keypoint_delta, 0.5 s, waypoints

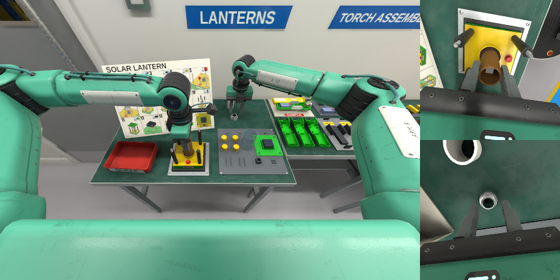R 129 460 545, 0 100 0, 100 0 -1, 40. L -83 405 302, 1 100 1, -3 1 -100, 35. Base. Head 0 52. Camera 514, 0 79 61, 100 0 0

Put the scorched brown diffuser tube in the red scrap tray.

R500500500 L493417500500500507499501495 B500500500
